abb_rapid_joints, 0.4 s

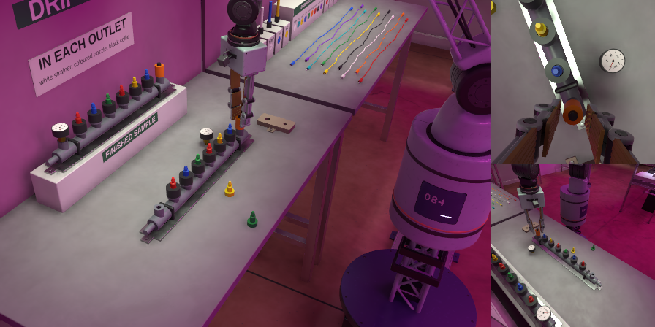R joints 73 32 120 0 28 -44, 219 -614 109, 0 0 -100, -47 -88 0, 39. Torso joints 132. Base. Camera 1437 -3 919, -73 -35 -59, -46 89 4
MoveAbsJ [72.7,31.6,120.0,-0.4,28.3,-44.3], vmax, fine, tool0;
g_MoveTo 38.5;
Set_torso [132.0];
Set_base [0.0,0.0,0.0];

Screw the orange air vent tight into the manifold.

MoveAbsJ [72.7,31.6,120.0,-0.5,28.3,-44.1], vmax, fine, tool0;
g_MoveTo 16.1;
Set_base [0.1,0.0,0.0];
